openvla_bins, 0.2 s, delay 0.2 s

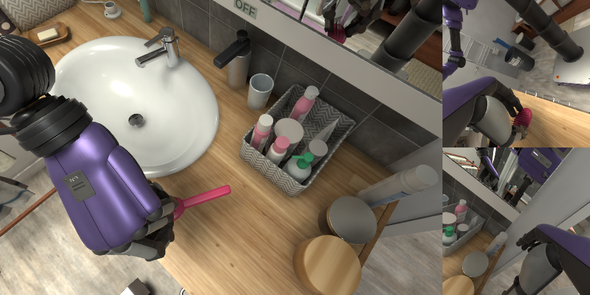R 385 164 366, -3 43 90, 66 -67 34, 168, tips 26 -18 216, 37 182 218, 7 183 219, -22 184 213, -49 181 180. L -138 135 509, 34 27 90, -30 -88 37, 40, tips 26 -49 218, 42 -116 220, 11 -114 219, -18 -75 98, -39 -73 89. Camera 660, 3 -43 -90

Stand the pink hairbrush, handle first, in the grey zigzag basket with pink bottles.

128 128 128 128 128 128 255 128 128 128 128 128 128 128 128 128 128 128 128 128 128 128 135 111 121 124 114 103 38 128 128 128 128 128 128 128 128 128 128 128 128 128 128 128
